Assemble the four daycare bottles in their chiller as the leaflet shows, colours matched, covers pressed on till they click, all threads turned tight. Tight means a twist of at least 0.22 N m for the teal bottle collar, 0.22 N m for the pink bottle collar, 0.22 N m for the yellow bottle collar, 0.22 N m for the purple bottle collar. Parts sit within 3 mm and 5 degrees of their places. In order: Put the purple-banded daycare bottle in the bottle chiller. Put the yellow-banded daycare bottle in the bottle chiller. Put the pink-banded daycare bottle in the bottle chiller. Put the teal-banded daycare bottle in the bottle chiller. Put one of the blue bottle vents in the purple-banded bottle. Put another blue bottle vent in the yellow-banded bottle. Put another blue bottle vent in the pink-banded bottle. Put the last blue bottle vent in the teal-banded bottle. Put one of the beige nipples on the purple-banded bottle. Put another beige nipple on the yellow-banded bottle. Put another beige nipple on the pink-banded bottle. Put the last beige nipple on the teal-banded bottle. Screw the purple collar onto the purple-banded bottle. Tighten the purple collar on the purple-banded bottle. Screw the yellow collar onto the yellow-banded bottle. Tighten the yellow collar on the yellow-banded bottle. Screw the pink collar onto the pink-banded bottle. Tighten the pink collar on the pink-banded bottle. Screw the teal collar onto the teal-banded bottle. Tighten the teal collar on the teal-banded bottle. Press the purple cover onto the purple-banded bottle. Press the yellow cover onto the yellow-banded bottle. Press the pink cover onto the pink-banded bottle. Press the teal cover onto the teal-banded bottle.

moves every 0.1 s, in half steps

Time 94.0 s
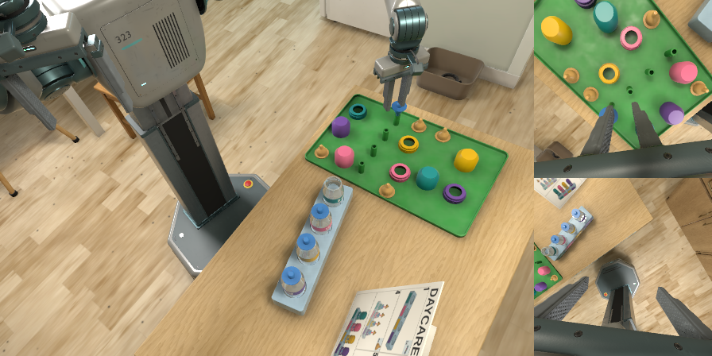C556 R404617369500600500401500484128e333571328 L562719452500600500404500471034e549636533

L553526576
L531522547
hold
hold
hold
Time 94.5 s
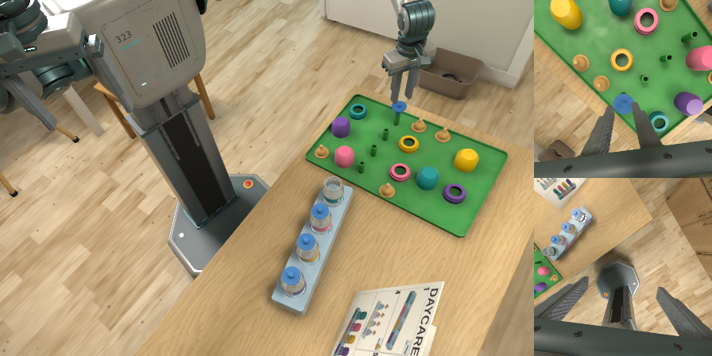C556 R405617369500600500401500484128e333571328 L568723460500600500404500471034e547634540

hold
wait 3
L496498497
hold
hold
hold
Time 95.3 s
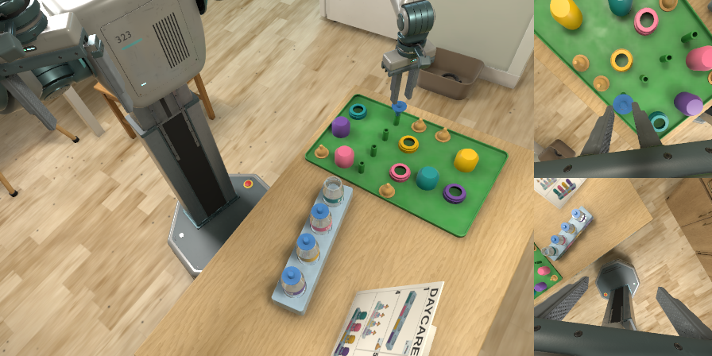C556 R404617369500600500401500484128e333571328 L568723459500600500404500471034e547635539

L496498500
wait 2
L496512500
L496524500
L496532500
L498530501e505504488
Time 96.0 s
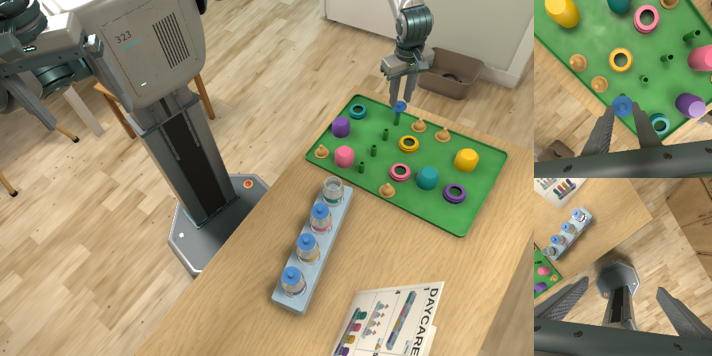C556 R404617369500600500401500484128e333571328 L567727459500600500404500471034e547635539

L498520501
hold
hold
L496498500500500500496
hold
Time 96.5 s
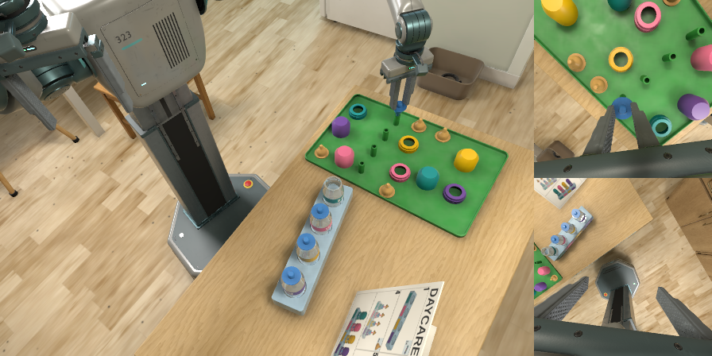C556 R404617369500600500401500484128e333571328 L567729459500600500404500471030e547635538

L497498499500500500496
hold
L498498501500500500496
hold
L498496501500500500496
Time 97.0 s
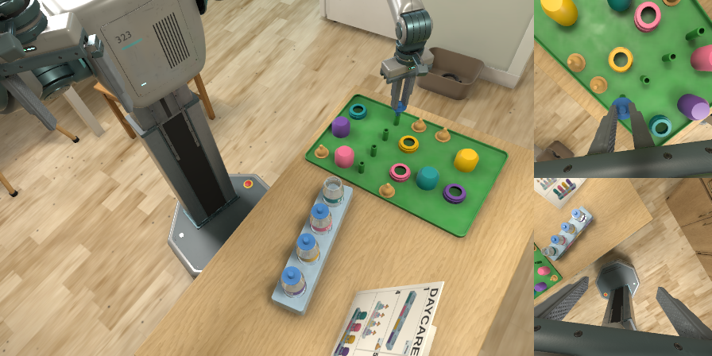C556 R405617369500600500401500484128e333571328 L567729459500600500404500471018e547635538

hold
L497498499499500498496
L497498499
L496498500500500500496
L496498502
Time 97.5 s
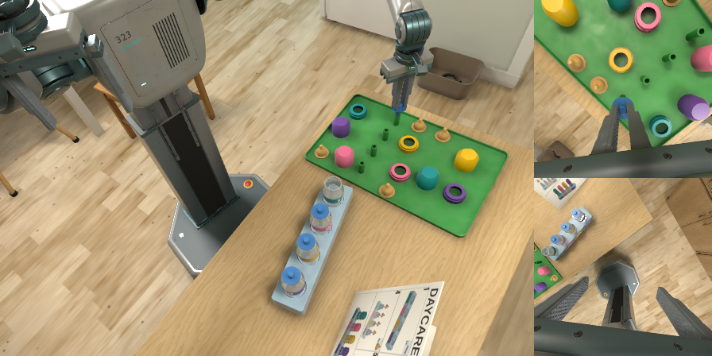C556 R404617369500600500401500484128e333571328 L567729459500600500404500471016e547635538

hold
L498498501
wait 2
L498474501
L497448499
L497408499
